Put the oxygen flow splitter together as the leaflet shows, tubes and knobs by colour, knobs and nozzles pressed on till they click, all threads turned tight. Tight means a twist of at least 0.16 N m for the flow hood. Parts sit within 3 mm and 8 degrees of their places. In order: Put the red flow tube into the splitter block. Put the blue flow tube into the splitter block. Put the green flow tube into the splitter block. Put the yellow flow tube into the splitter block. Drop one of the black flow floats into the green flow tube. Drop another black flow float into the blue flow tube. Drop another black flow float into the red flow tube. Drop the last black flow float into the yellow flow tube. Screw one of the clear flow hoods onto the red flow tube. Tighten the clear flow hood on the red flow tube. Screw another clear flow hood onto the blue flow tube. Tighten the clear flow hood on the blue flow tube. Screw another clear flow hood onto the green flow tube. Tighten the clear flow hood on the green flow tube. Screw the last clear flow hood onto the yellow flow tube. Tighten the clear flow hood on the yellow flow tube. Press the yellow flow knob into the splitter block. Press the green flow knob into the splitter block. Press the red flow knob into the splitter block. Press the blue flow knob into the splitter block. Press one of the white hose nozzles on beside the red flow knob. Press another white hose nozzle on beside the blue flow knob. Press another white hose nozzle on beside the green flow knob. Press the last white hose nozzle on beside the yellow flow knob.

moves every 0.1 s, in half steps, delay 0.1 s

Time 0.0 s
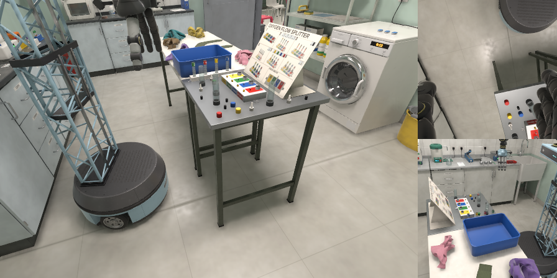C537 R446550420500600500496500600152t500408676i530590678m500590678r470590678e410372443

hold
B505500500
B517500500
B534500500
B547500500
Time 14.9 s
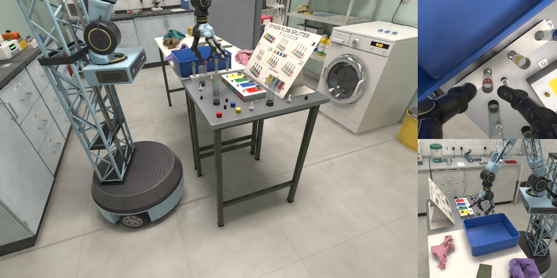C537 R487598565500600500593500464031t500472676i530623659m500526678r470623659e426439526

R500522500t500508500m500495500
R500512498t500505500m500495500
R498506498t500505500m500495500
Rt500505500m500495500
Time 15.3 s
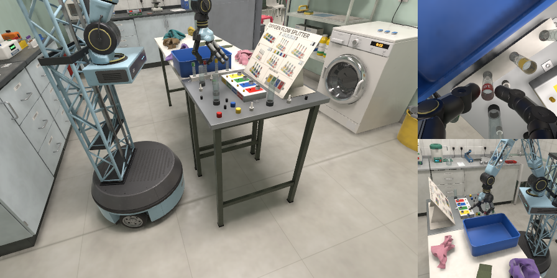C537 R487602565500600500593500464018t500478676i530622659m500519678r470622659e429440526

Rt500503499i500502498m500497499r500502498
Rt500506498i500499500m500491497r500499500
Rt500509496i500496503m500485494r500496503
Rt500509497i500493505m500485494r500493505
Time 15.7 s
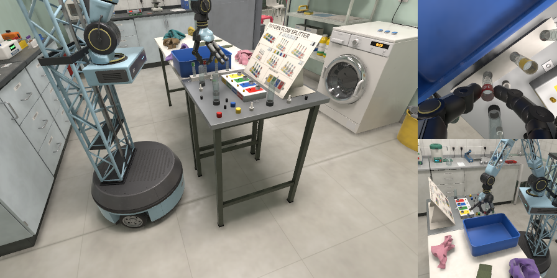C537 R487602565500600500593500464014t500480675i530617663m500517678r470617663e428440526

R500494500t500510496i500494504m500485494r500494504
R500482500t500510497i500496503r500496503
R500460500
R502430498i500501499r500501499
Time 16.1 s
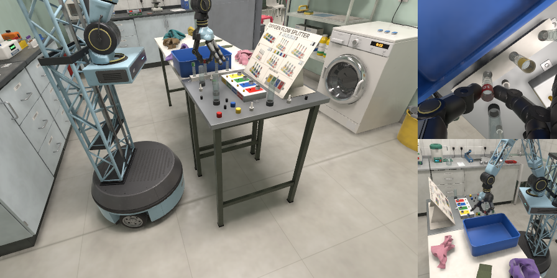C537 R487598565500600500593500464013t500481675i530608671m500517677r470608671e426438526

R511412490
R529412469
R550428447
R566450431
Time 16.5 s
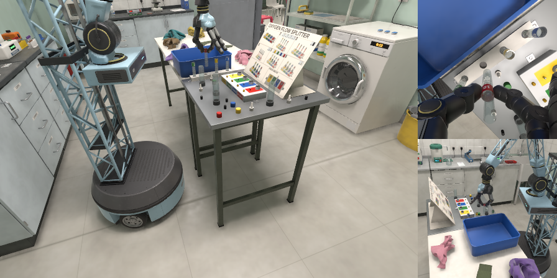C537 R492581559500600501593500464013t500481675i530603673m500517677r470603673e415434521

R575468423
R578480421e534512470
R578484419
R578486419
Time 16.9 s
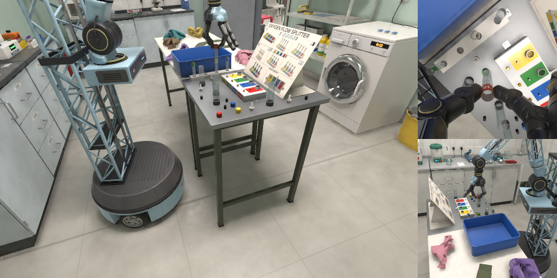C537 R510576541499600501593501464013t500481675i530603673m500517677r470603673e420436515

R578490419
R578492419
R578494417
R578496419
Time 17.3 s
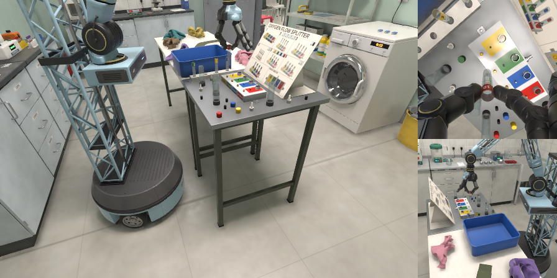C537 R524574527499600501593501464013t500481675i530603673m500517677r470603673e429440510

R578498421
R578500419
R578504417
R578512419
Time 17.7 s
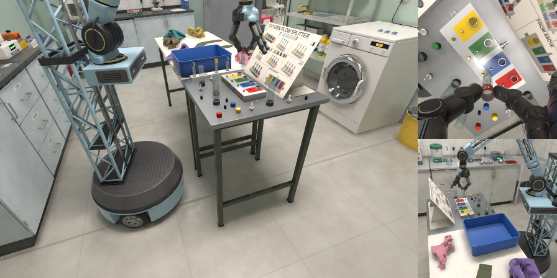C537 R542574508499600501593501464013t500481675i530603673m500517677r470603673e440446504

R573526425
R559550438
R540564457498500498500
R521562480e536530482
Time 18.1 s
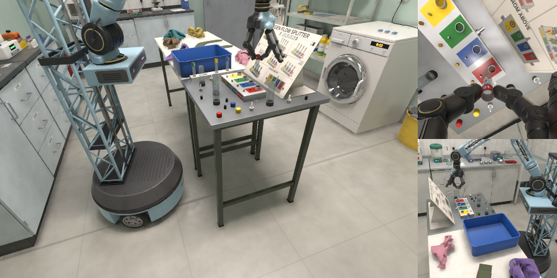C537 R553585497499600500593501464013t500481675i530603673m500517677r470603673e452455498

R505546495e518518489
R498526500
hold
hold
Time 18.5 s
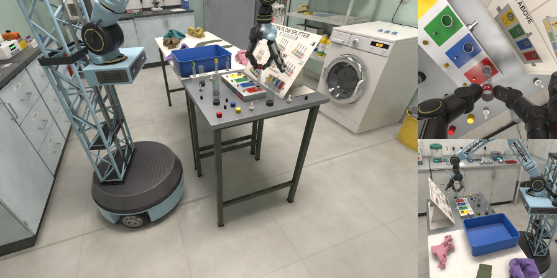C537 R553589497499600500593501464013t500481675i530603673m500517677r470603673e455458496

R500500500
hold
hold
hold
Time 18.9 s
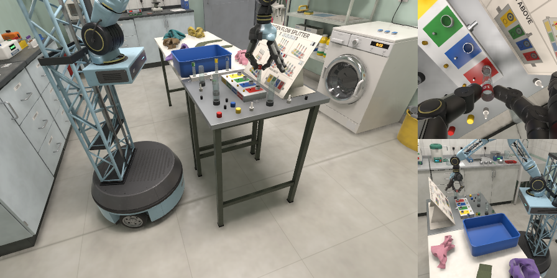C537 R553589497500600500593500464013t500481675i530603673m500517677r470603673e455458496

R498502502
R496506503502500498500
R496510503
R498510500
R500512500
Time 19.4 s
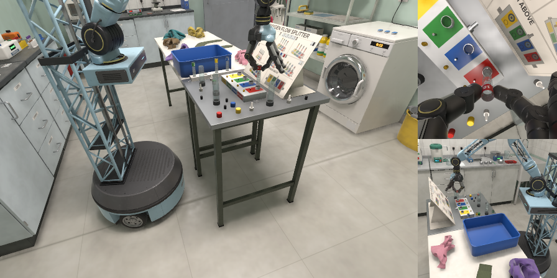C537 R552591497501600501593500464013t500481675i530603673m500517677r470603673e455458496

R500512500
R498512500
R498512500
R500510500
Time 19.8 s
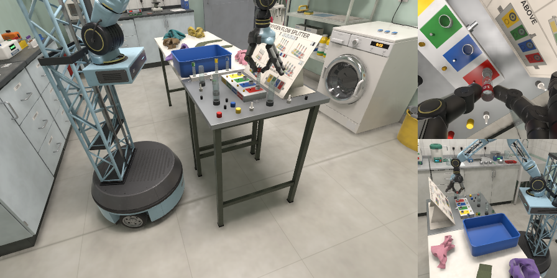C537 R552594497501600501593500464013t500481675i530603673m500517677r470603673e456459496

R500506500
R500506500
R500506500
R500500500
hold
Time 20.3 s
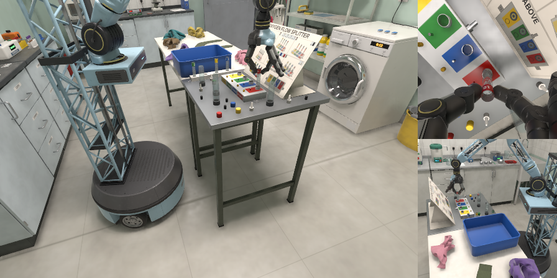C537 R552595497501600501593500464013t500481675i530603673m500517677r470603673e456459496

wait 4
R500500500m500487495
R500498500t500504499i500502499m500494498r500502499
Rt500499500i500501500m500500501r500501500
Rm500501500
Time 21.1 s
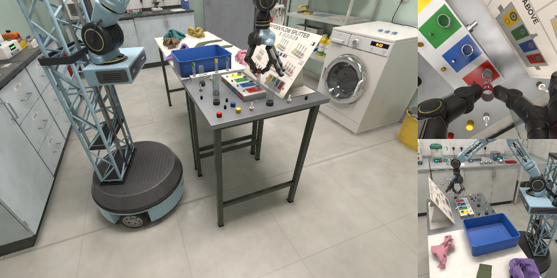C537 R552594497501600501593500464014t500480676i530603673m500518678r470603673e456459496

Rt500499500
R500498500t500499500i500499501m500500499r500499501
R500486500t500498500i500502499m500502500r500502499
R498468502t500493500i500506496m500506500r500506496
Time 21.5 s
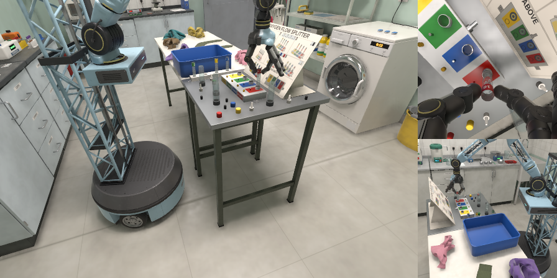C537 R552593497501600501593500464018t500478676i530604673m500520678r470604673e456459496

R494436511t500493500i500511492m500507500r500511492
R488414526i500512491m500505500r500512491
R479416556500496500500i500510493r500510493
R469436582i500516488r500516488
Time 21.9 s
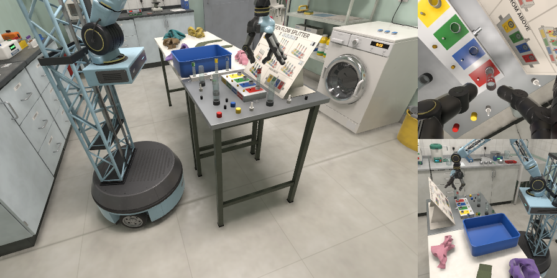C537 R549577505501600501594499466031t500472676i530613667m500526678r470613667e448452500

R461462599500494502500i500512490r500512490
R456480606500494502500
R455496609500494502500i500505496r500505496
R455502611500494502500i500505496r500505496
